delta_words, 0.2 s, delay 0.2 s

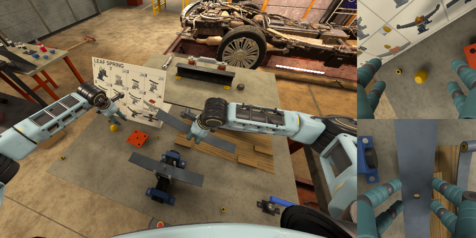R 72 503 322, -16 94 29, 39 -21 90, 36, tips 18 -26 130, 19 26 131, -19 26 131, -19 -26 131. L -321 526 451, -6 92 39, 63 33 -70, 94, tips 18 55 131, 19 -56 131, -19 -55 131, -19 55 131. Base. Head -6 52. Camera 664, 0 79 62, 100 0 0

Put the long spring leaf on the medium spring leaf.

R left 70 up 38 near 83 tipnear 10 ccw 4 tipleft 5 close 15t500523491i500465484m500465484r500533485 L near 1 tipaway 0i500500500m500500500r500501500 B500500500 E499500
